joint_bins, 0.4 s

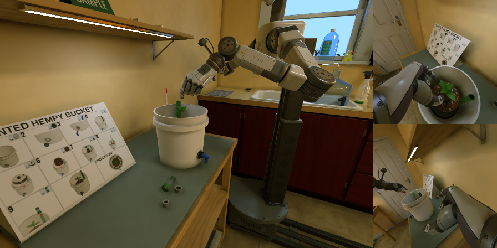R joints 46 45 -69 125 38 -24 85, 426 53 342, -18 87 -46, 94 30 18, 55, tips 15 -1 125, 15 94 125, 6 44 74, -10 40 66, -21 39 59. L joints -11 59 23 117 45 -75 78, 496 480 320, 38 -35 -86, -57 -82 9, 31, tips 15 -14 125, 15 -77 125, 7 -44 74, -10 -40 66, -21 -39 59. Torso joints 865. Base. Camera 419 1206 456, 11 -93 -34, -99 -11 1

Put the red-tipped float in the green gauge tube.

128 128 128 128 128 128 128 146 128 128 128 128 128 128 128 128 128 128 128 128 128 128 128 162 120 86 135 123 140 139 71 128 127 128 128 129 128 128 128 128 128 128 128 128 128 128 128 128 128 128
